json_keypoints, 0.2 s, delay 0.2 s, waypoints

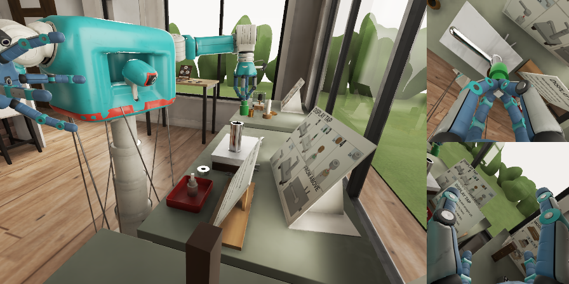R 355 -340 381, 70 71 -7, 71 -70 -4, 126, tips 0 -73 123, 72 0 123, 0 72 123, -72 0 123. L 413 256 294, 7 1 -100, 96 26 7, 4, tips 0 8 123, 7 0 123, 0 -9 123, -10 0 122. Base. Camera 754 -510 439, -49 79 -38, 84 54 4
{"right": {"points": [271.1, -425.3, 389.7, 303.3, -288.7, 383.8, 407.0, -391.5, 378.6], "thumb": [0.0, -72.6, 123.2], "index": [72.4, 0.0, 123.3], "middle": [0.0, 72.4, 123.3], "ring": [-72.4, 0.0, 123.3]}, "left": {"points": [404.3, 255.2, 413.6, 424.1, 259.3, 294.8, 401.1, 253.2, 293.1], "thumb": [0.0, 8.4, 123.3], "index": [7.0, 0.0, 123.1], "middle": [0.0, -9.0, 123.4], "ring": [-10.5, 0.0, 122.4]}, "base": [0.0, 0.0, 0.000]}

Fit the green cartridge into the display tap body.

{"right": {"points": [271.7, -425.9, 389.4, 303.8, -289.2, 383.6, 407.6, -391.9, 378.4]}, "left": {"points": [403.1, 232.0, 397.9, 413.0, 236.4, 278.0, 393.7, 230.9, 277.9], "thumb": [0.0, -4.6, 115.3], "index": [-11.0, 0.0, 112.1], "middle": [1.0, 9.0, 112.4], "ring": [4.5, 0.0, 113.4]}, "base": [-0.2, 0.0, 0.000]}
